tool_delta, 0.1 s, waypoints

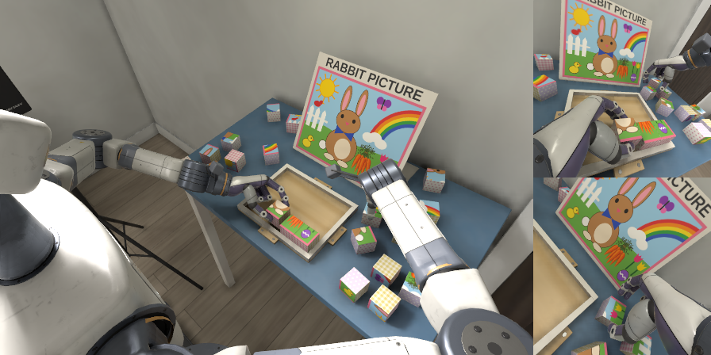R 202 673 508, 0 100 0, 45 0 90, 54, tips 15 12 124, 24 82 125, 7 81 125, -10 40 66, -21 39 60. L -42 685 517, 58 59 -56, -69 0 -72, 40, tips 15 -19 124, 24 -74 126, 6 -74 125, -10 -42 56, -22 -42 51. Base. Camera 1588, -7 73 68, 100 10 0

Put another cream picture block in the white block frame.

R500500518500501500501t500499500i500501500m500500500r500500500l500500500 L496506511499499499486t501480496i499511498m500510497r500501500l500500500 B500499500
